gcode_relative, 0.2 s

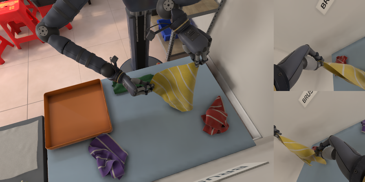R 499 -119 193, 15 97 -20, 99 -15 3, 0, tips 14 41 126, 26 49 125, 9 53 127, -10 43 56, -22 42 50. L 542 41 364, 23 37 -90, -91 -25 -34, 0, tips 15 -39 125, 25 -49 125, 7 -49 126, -10 -43 56, -22 -42 51. Base. Camera 829 -262 847, -44 10 -89, 28 96 -3

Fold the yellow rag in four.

T1 G91 G1 X0.7 Y-15.8 Z8.4 A-2.3 B0.6 C5.5 S0.0
T2 G91 G1 X-3.6 Y-4.1 Z-3.7 A-3.1 B-0.8 C-1.8 S0.0
